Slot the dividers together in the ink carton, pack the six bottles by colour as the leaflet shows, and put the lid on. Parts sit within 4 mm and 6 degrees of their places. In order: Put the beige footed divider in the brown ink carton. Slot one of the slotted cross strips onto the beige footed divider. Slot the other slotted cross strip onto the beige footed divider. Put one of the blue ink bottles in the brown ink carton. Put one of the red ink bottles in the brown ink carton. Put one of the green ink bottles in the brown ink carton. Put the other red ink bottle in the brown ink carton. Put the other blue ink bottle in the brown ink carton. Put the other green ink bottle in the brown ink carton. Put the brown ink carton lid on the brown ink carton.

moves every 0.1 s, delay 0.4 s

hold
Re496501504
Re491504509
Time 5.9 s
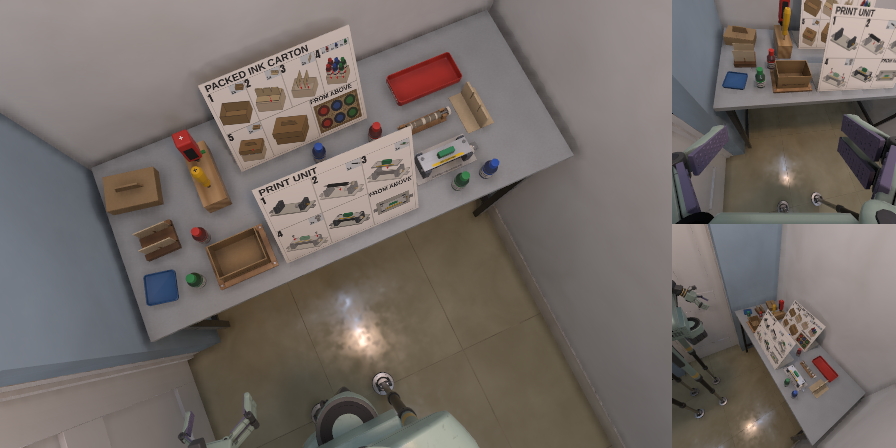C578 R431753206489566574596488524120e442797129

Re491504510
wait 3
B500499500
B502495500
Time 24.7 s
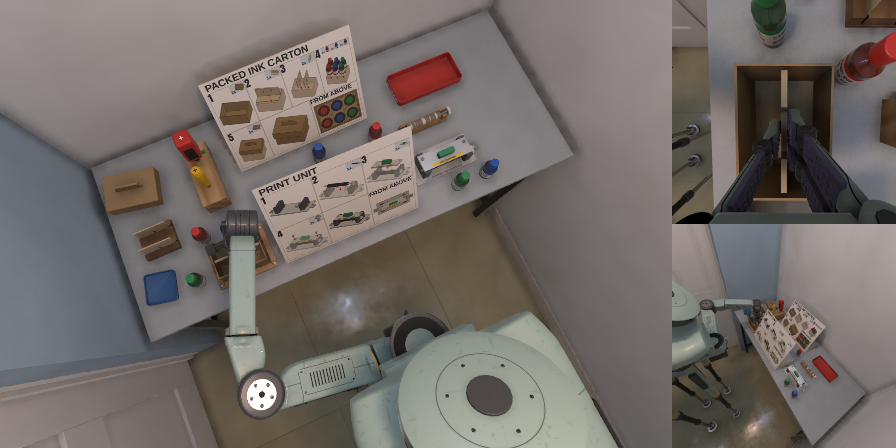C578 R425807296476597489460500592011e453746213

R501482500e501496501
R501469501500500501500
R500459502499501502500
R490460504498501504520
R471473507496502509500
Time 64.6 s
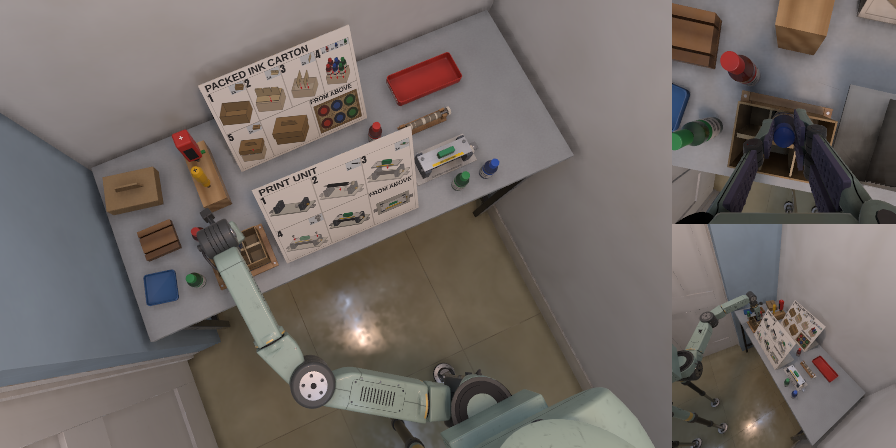C578 R422797303487598518582500557023e479754218

hold
hold
hold
R500500500500500500510
hold
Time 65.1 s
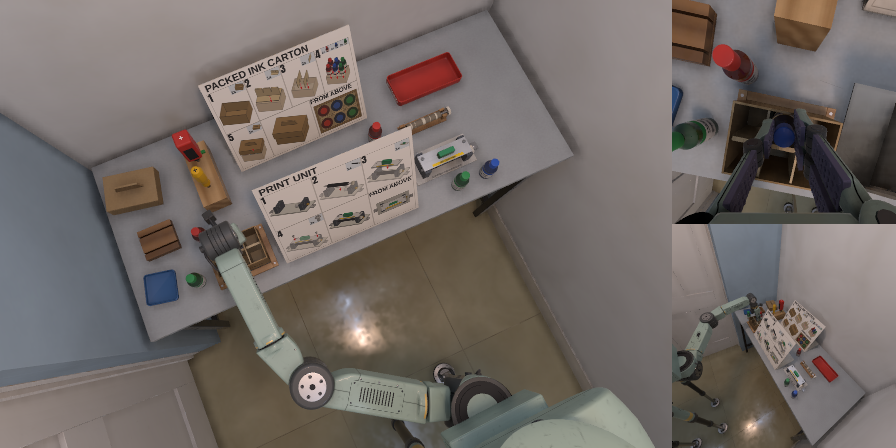C578 R422800303487598518582500557023e479756217

hold
hold
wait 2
R500493500
R500480499
R502464499502499502500
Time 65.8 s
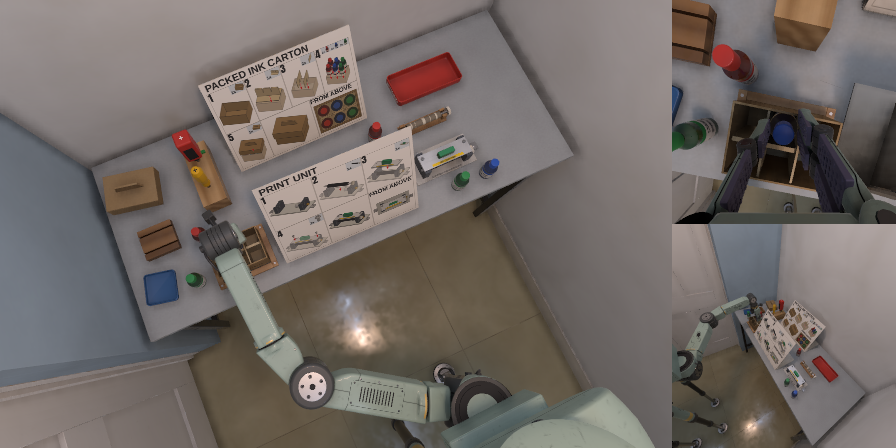C578 R422800303487598518582500557033e479755218

R505453498506497504500
R508446499508496506519
R510446500509496507500
R514446504509496507500
R516449506508496506500
R521449510508497506500
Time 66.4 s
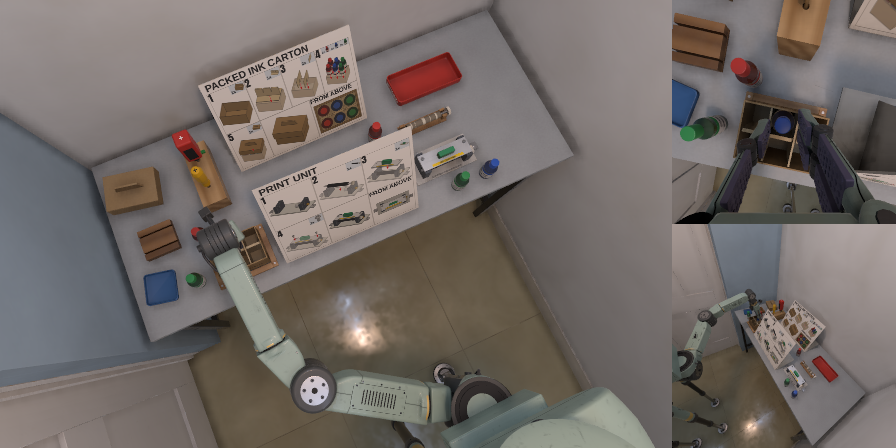C578 R423786303484596521581500559033e480749215

R524452513507497506500
R527456518506497505500e506486506
R530460522506497505500e503493513
R532467526506497505500e502498518
R535471531506497505500e503497523
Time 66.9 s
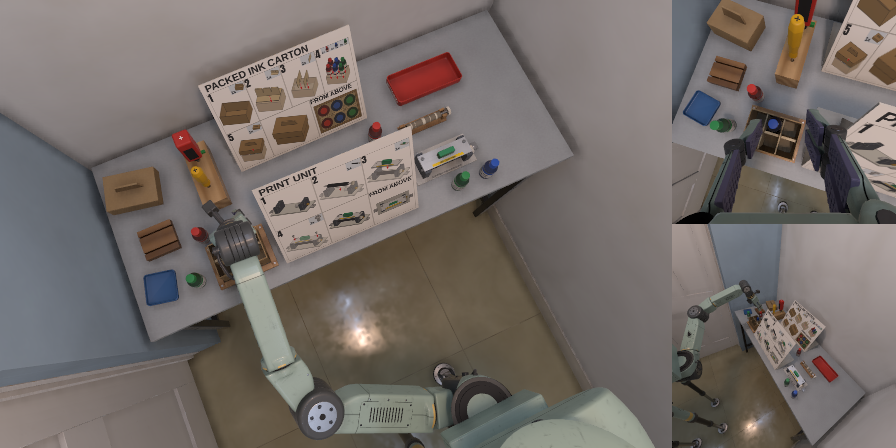C578 R432756306469588535576500565052e484735207

R536478534505497505500e505495526
R537484536504497505500e505499531
R538489537504496504500e507499533
R540493540504496504500e511495533
R539497540504496504500e512498535
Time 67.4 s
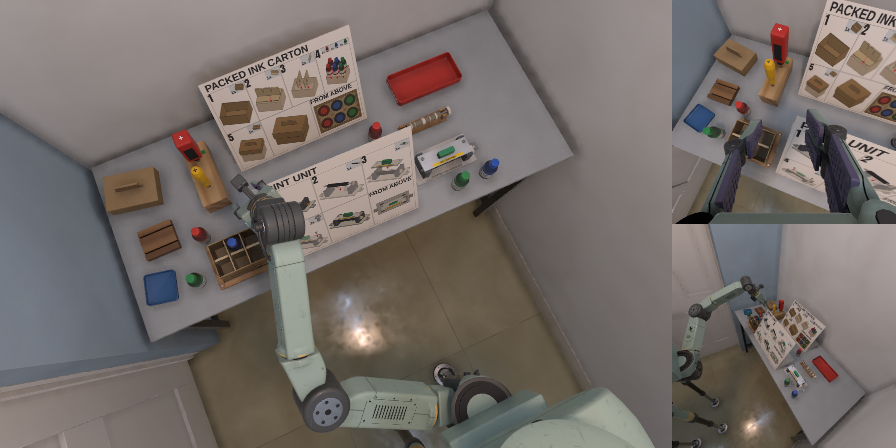C578 R447738317460582542572500569052e485733214

R538500539504497504500e511505538
R537503539503496504500e514504537
R537505540503496504500
R539506541503496504500
R537508539503495503500
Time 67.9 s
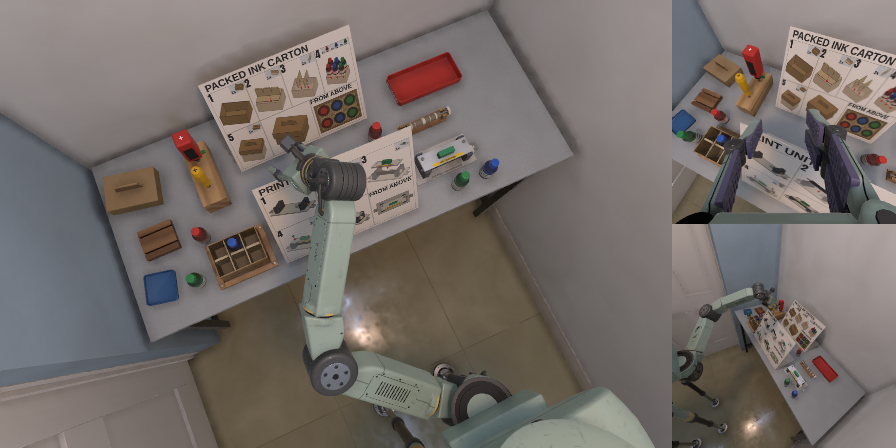C578 R468733337451575544567500574052e490731231

R536510539503495503500
R536512538503495503500
R536514537502495503500
R537516538502494503500
R537518537502493503500
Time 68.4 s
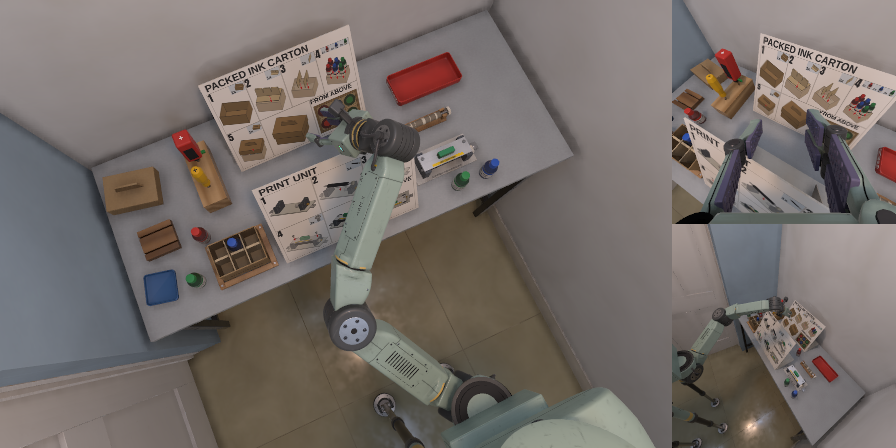C578 R487736358443569544561500579052e500731252

R536520536502493503500
R535523534502492503500
R536527533502492503500
R535531528502491503500
R532537521501490503500
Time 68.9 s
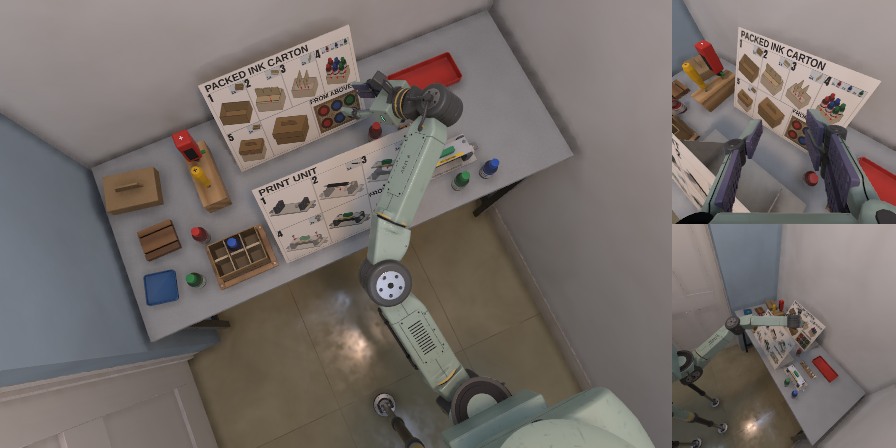C578 R507743378435565539552501586052e520733272

R528543512501489503500
R521548501501488503500
R513551491501486503500
R505552484501485503500
R502548484501487503500
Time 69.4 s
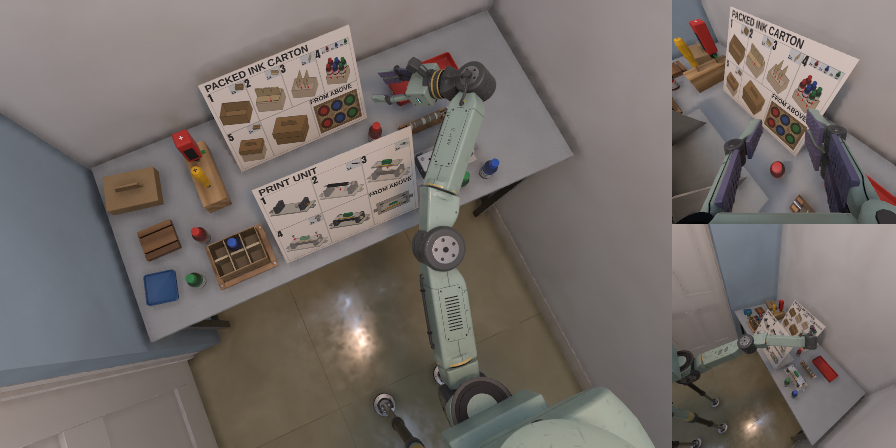C578 R525758393426561529537500593052e552743289

R499539488
R499525493499497500500
R499511497
hold
R500500500
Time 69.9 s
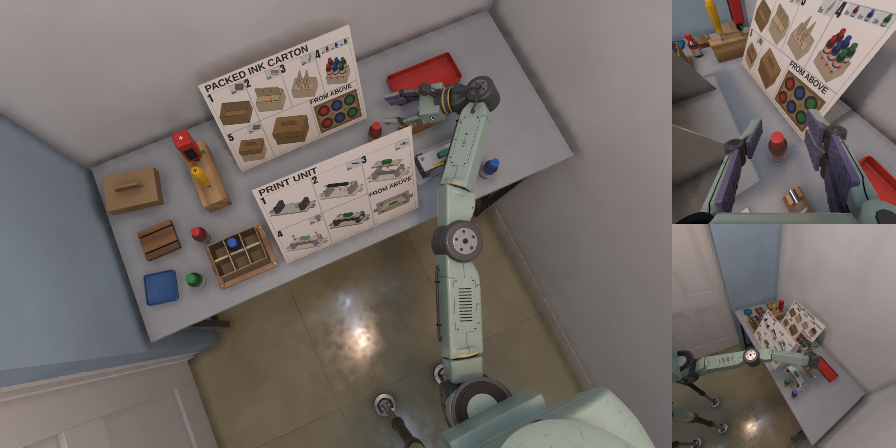C578 R531784389418556512514500599052e562757294

hold
hold
R494509500
R488517499500500500486
R487519500
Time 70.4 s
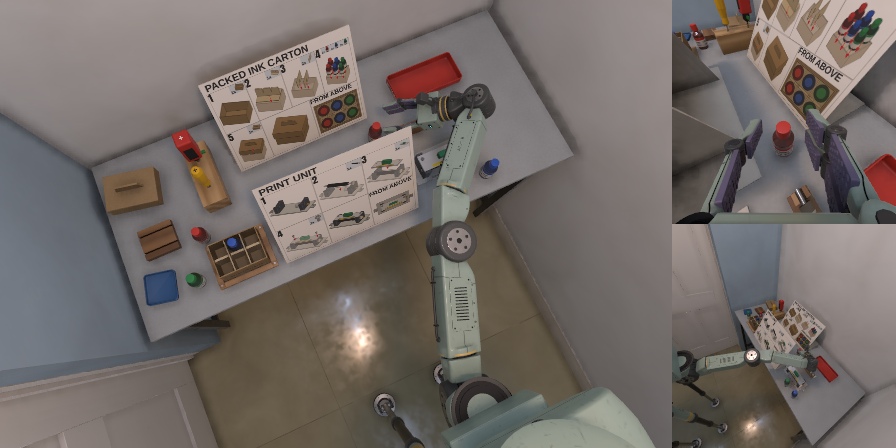C578 R531790387417556509511500599052e560760294

R491513501
R493510501
R493508501
R495506501
R497504500
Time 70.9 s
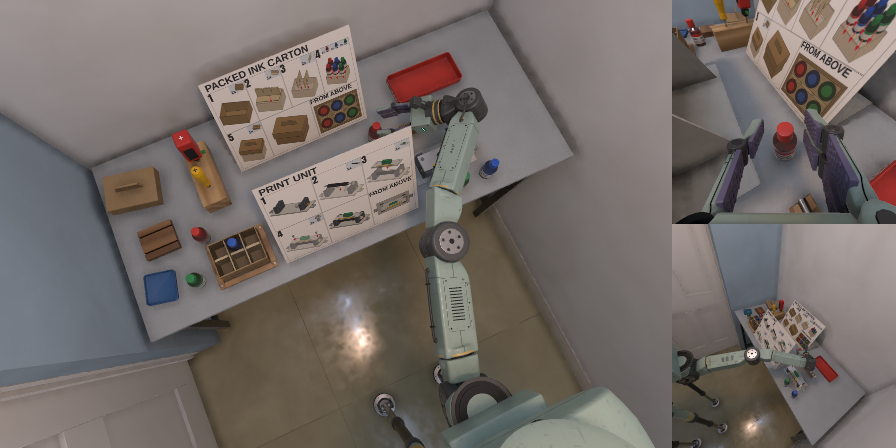C578 R527796387417556509511501599045e556762294

hold
hold
hold
R500500500500500500462
hold
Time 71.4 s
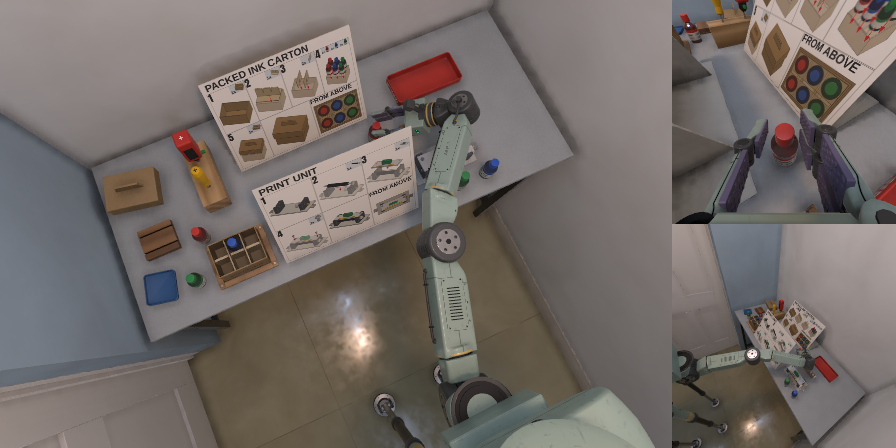C578 R525800387417556509511501599038e555764294

hold
hold
hold
hold
hold
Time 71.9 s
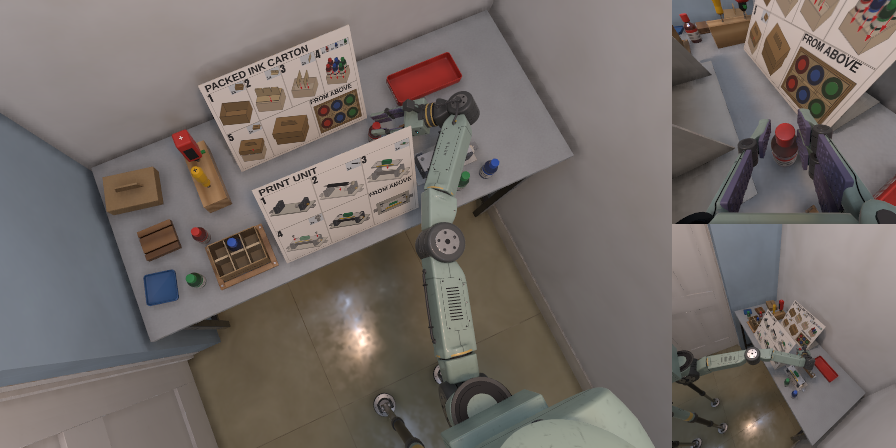C578 R524800387417556509511501599028e554764294

hold
R500493500
R500481500
R500465500
R501453500
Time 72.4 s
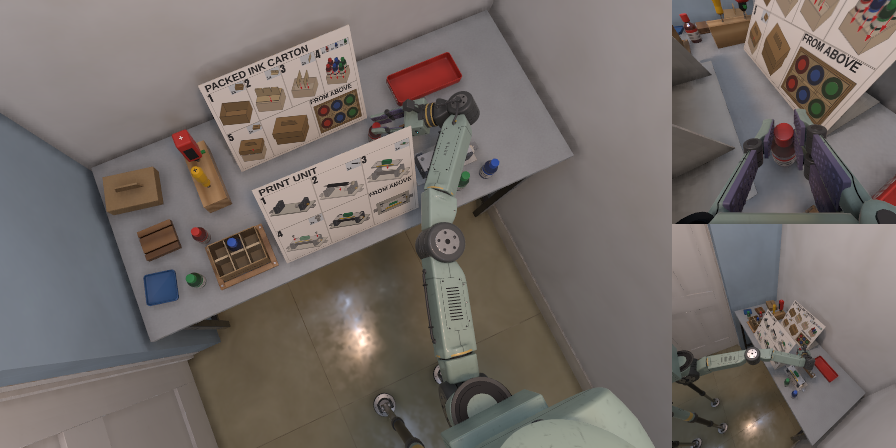C578 R524800387417556509511501599023e554764294

R501448500
R500453500
R500466500
R500485500
hold
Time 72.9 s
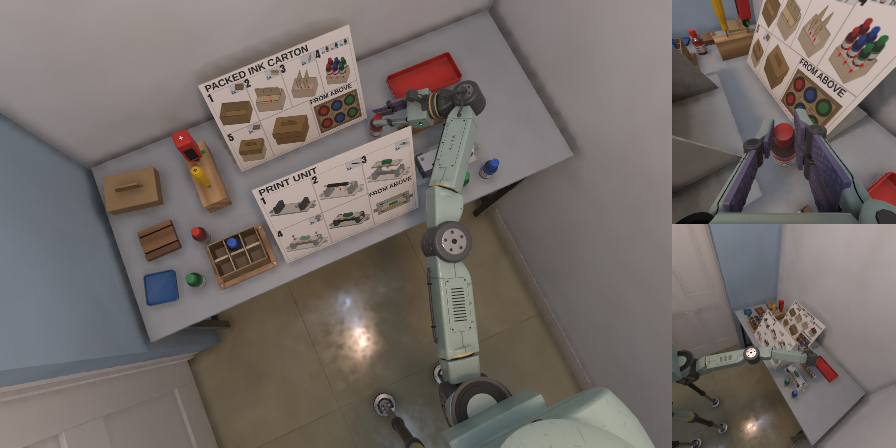C578 R525784387418556509511501599023e557758293

hold
hold
R499486500500503499500
R497471500500505497500
R488459497500507495500
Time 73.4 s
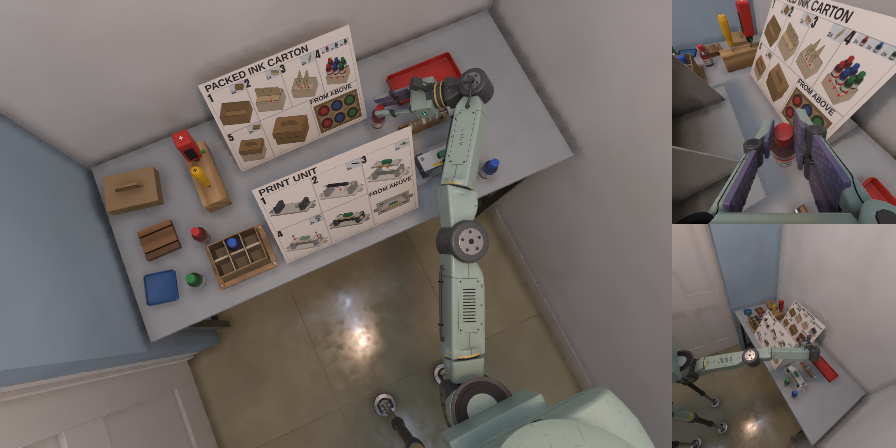C578 R524773387417556509511501599023e564753293

R480455495500510495500
R466462491499511496500
R456470487499511497500
R451481484499511498500
R450486481500511499500
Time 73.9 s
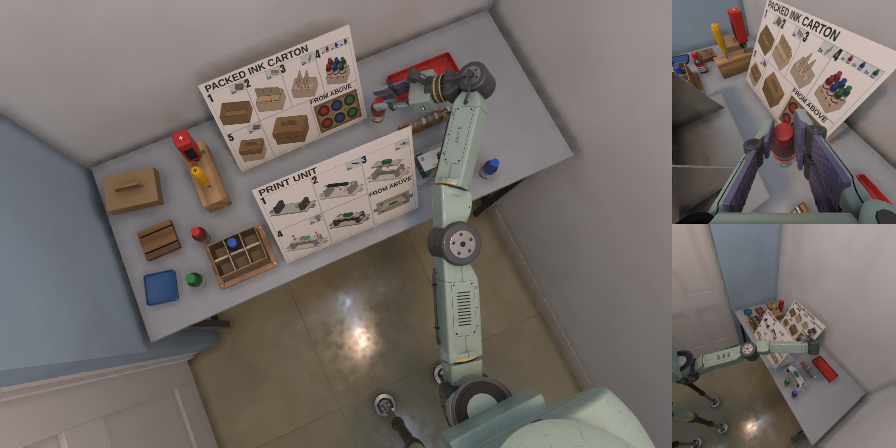C578 R522761387421559515519500598023e558746291

R448489479500511500500
R449490479500511500500
R449492478500510501500
R449493477501510501500
R450494475501510501500
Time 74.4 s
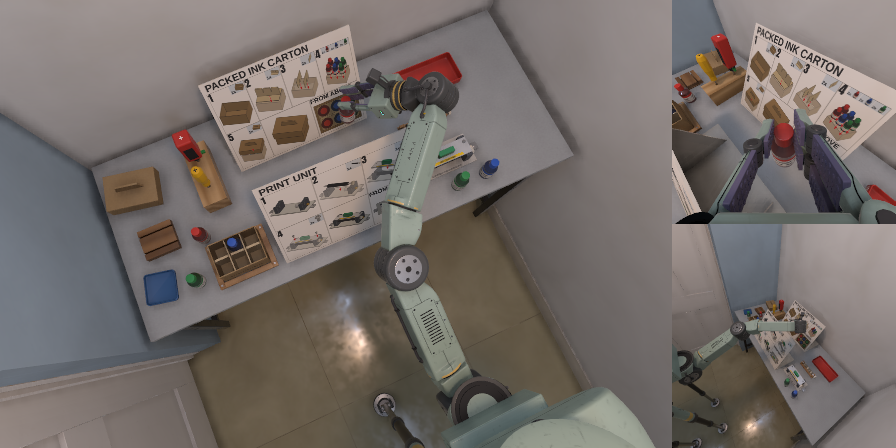C578 R498748379428562530539500592023e526735277

R450494474501510502500
R452495474501510502500
R453496473501510502500
R454498470502509502500
R455500468502509502500
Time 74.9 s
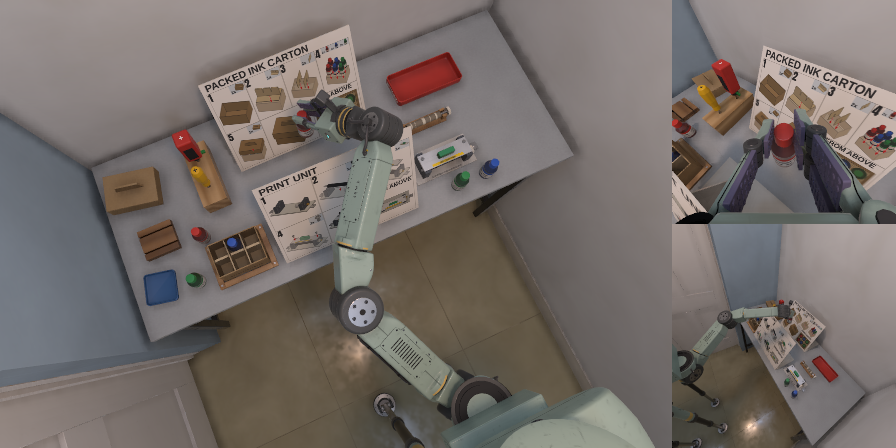C578 R472744367434561544556500583023e503734257

R455502466502508502500
R457503465502508502500
R460506463501507502500e484520459
R463508462501507502500
R466511459501506501500
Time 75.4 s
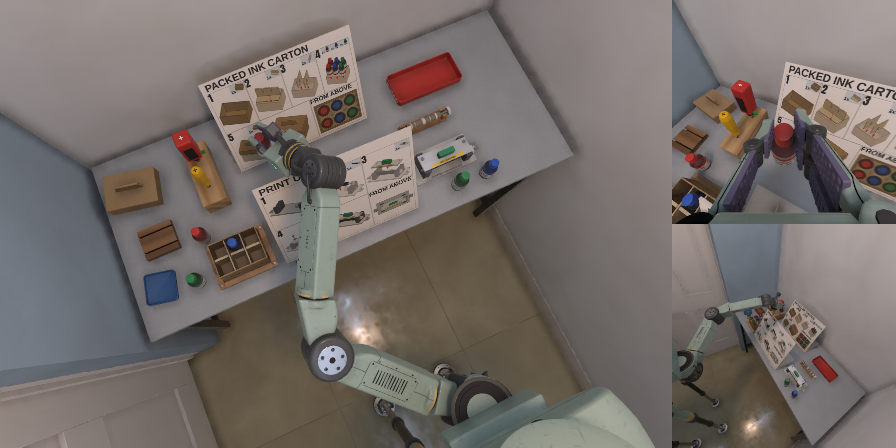C578 R447743352440557557569500572023e488737234

R469514457501506501500
R474517456501505500500
R477520455501504500500
R480523455500503500500
R482527454499502500500
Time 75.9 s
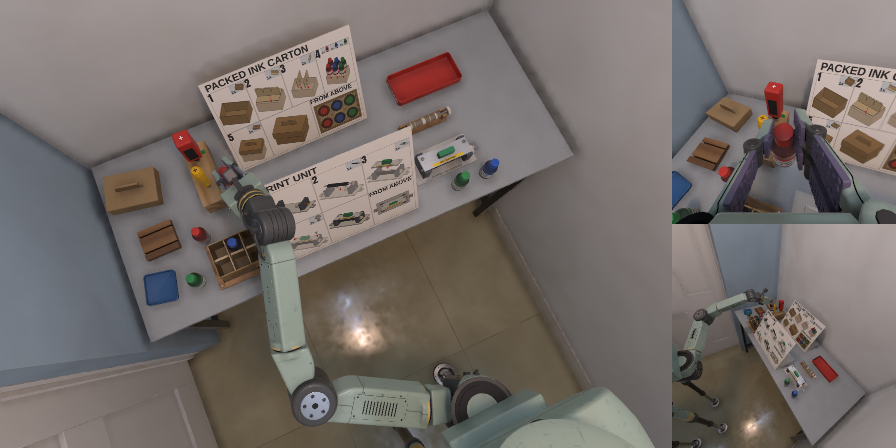C578 R427748332446553565578501563023e480747212

R486530456498501499500
R489533459498501498500
R493532470
R496529482499500499500
R499525493
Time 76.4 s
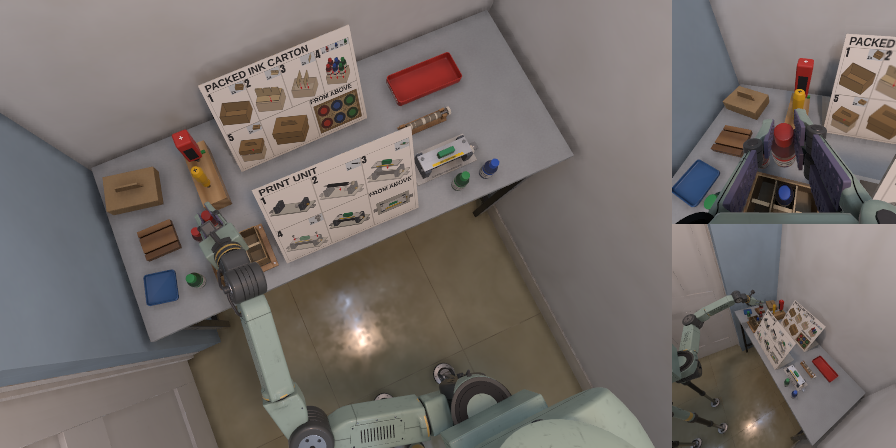C578 R416760308450553569581501558023e478759190

R500522497
R501518500
R500515500
R500512500
R500513500
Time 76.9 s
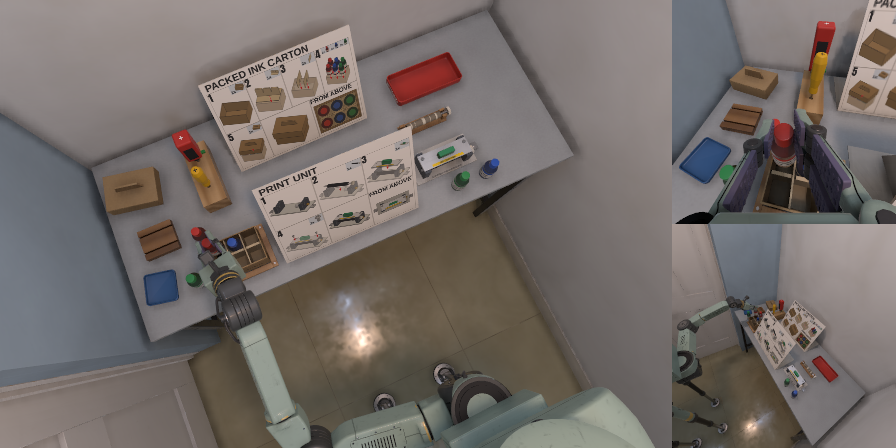C578 R414776297451555568582501558023e481771178

R500518500
R500522500
R500525499
R500526499
R500522500
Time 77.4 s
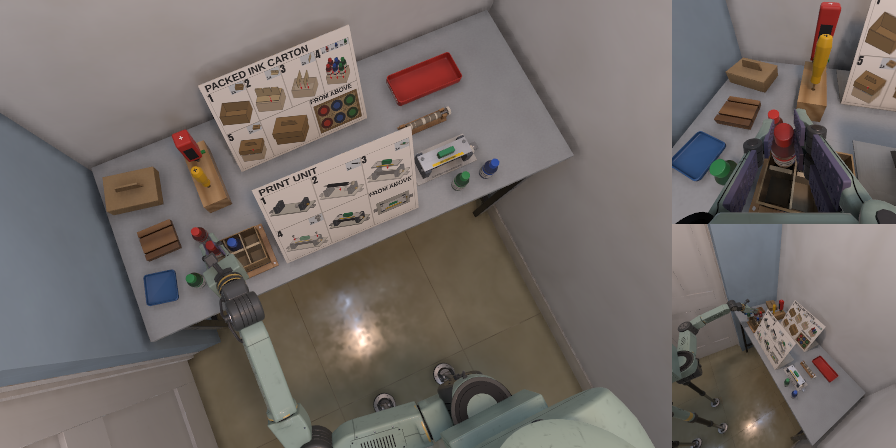C578 R413783297451555568581501558023e481774177

R501517500
R501510500
R500505500
R500502500
hold
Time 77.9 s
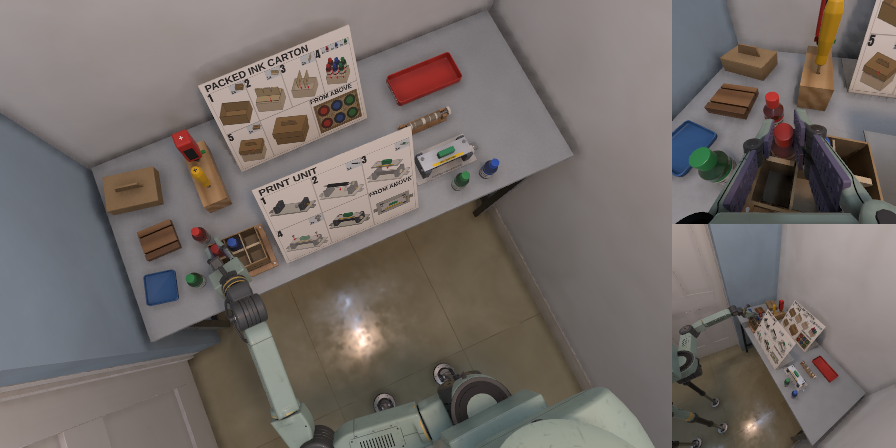C578 R413796296451555568582501558023e482783176

hold
R500500500500500500510
hold
hold
hold
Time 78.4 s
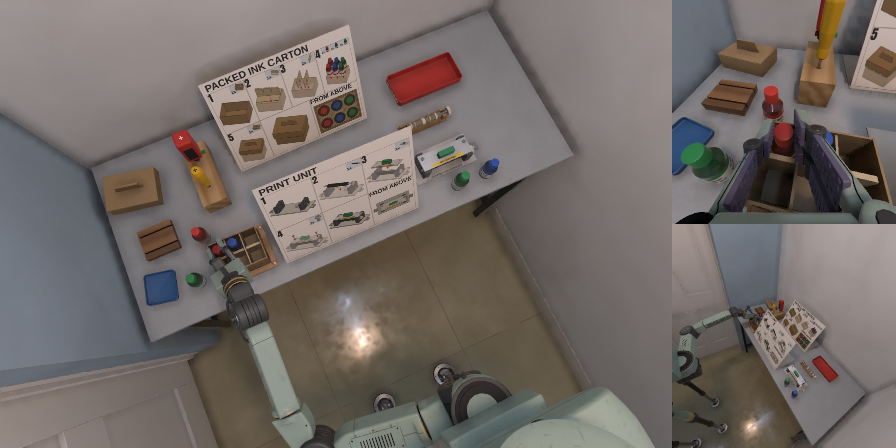C578 R413798296451555568581501558023e482783176

R500498500
R502487498
R502476493500499500500
R496473482501493500500
R488480471501487500519
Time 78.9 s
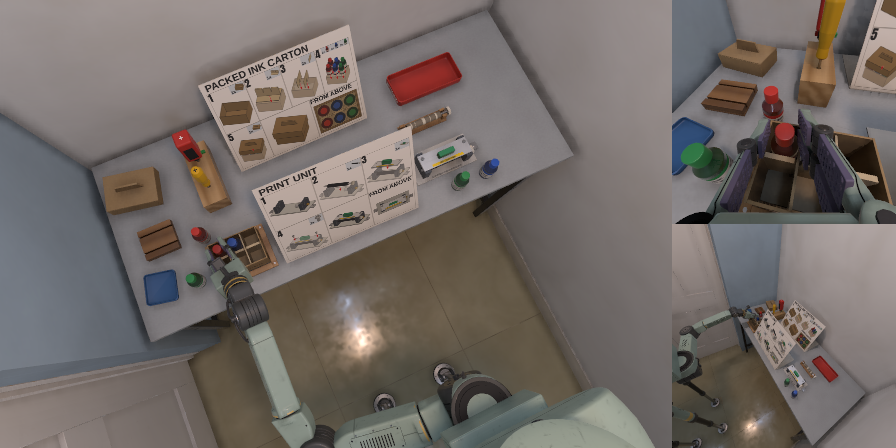C578 R413798296451555568582501558033e482784176

R480491462501484500500
R475502459500483500500
R478508465499486499500
R485507474499490499500
R493504485499494499500e502497495
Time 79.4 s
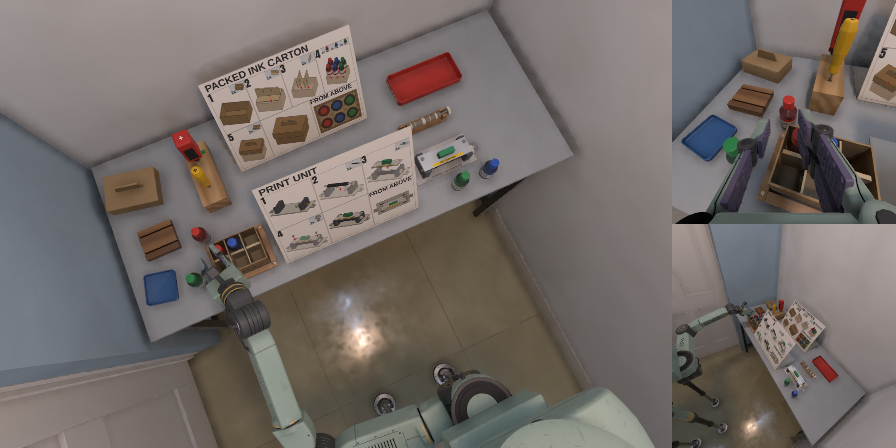C578 R411788288443554562574500568033e483779172

hold
hold
hold
hold
hold
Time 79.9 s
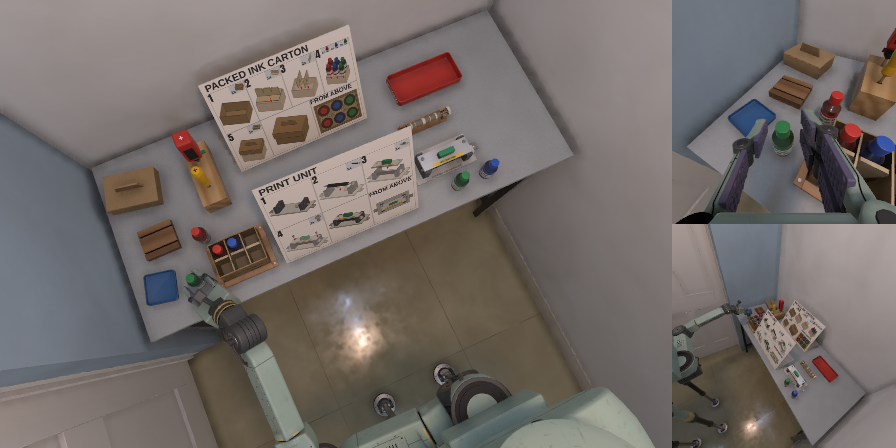C578 R403790274433556549560500580048e485779166

R494509503
R489517506500500500486
R489518507
R492512506
R494509505
R495508504
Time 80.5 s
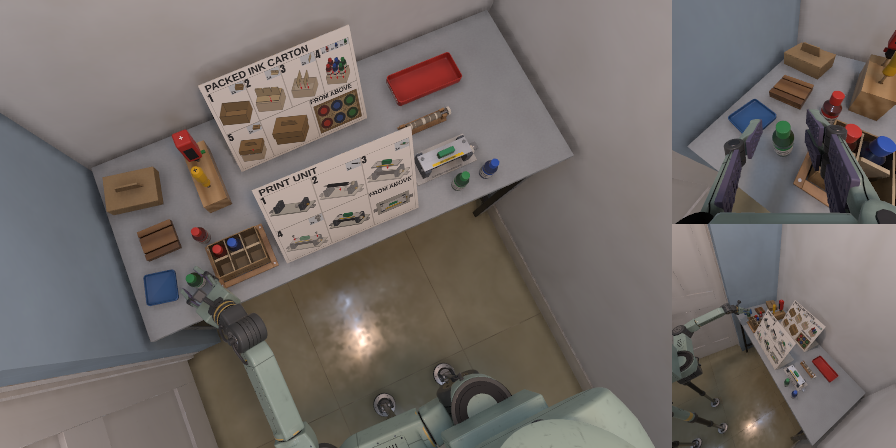C578 R402791274433556549560500580052e485779167

R496506503
R497504502
hold
hold
R500500500500500501462
